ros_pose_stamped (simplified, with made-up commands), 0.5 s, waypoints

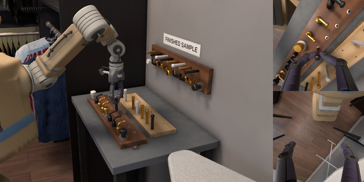R 324 -123 1105, 0 0 -100, 0 100 0, 126, tips 0 -74 146, 0 74 147. L 179 545 933, 1 -2 -100, -18 98 -2, 6, tips 0 10 145, 0 -13 145. Base. Camera 919 -323 1423, -55 75 -36, 81 59 1
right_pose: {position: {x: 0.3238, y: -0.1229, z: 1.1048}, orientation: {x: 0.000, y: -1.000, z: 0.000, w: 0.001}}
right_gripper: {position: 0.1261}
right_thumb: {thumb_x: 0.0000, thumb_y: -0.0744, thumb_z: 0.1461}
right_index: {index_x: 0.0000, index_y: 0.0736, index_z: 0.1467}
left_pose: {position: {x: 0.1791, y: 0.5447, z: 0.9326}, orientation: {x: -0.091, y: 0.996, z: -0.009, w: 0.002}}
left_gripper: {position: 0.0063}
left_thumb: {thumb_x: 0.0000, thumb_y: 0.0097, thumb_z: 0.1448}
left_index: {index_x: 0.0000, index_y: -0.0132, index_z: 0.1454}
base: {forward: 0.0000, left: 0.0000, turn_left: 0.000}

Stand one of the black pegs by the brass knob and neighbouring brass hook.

right_pose: {position: {x: 0.3238, y: -0.1224, z: 1.1049}, orientation: {x: 0.000, y: -1.000, z: -0.001, w: 0.001}}
left_pose: {position: {x: 0.1788, y: 0.5449, z: 0.9299}, orientation: {x: -0.091, y: 0.996, z: -0.009, w: 0.002}}
left_gripper: {position: 0.0244}
left_thumb: {thumb_x: 0.0000, thumb_y: 0.0203, thumb_z: 0.1453}
left_index: {index_x: 0.0000, index_y: -0.0208, index_z: 0.1461}
